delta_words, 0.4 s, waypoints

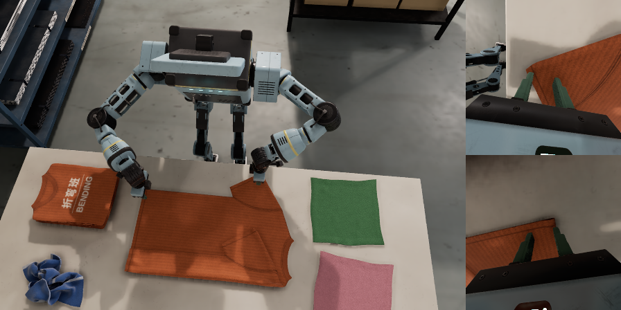R -440 1557 613, 0 100 1, 11 -1 99, 39. L 78 1562 678, 0 100 0, -12 0 -99, 39. Base. Camera 2418, -2 89 46, 100 3 0

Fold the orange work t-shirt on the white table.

R right 2 down 25 tipaway 0 L down 20 away 1 tipaway 0
